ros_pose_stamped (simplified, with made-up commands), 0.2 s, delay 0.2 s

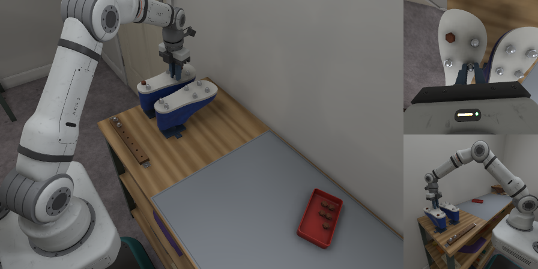R 603 320 157, 0 0 -100, 28 -96 0, 16. Base. Camera 148 -484 810, 40 55 -73, 82 -57 2
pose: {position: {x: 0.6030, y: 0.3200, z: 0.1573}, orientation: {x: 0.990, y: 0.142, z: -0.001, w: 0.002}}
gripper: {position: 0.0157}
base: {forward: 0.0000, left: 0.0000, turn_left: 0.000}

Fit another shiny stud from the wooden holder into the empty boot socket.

pose: {position: {x: 0.6023, y: 0.3199, z: 0.1513}, orientation: {x: 0.998, y: 0.059, z: 0.000, w: 0.001}}
gripper: {position: 0.0000}
base: {forward: 0.0001, left: 0.0000, turn_left: 0.000}
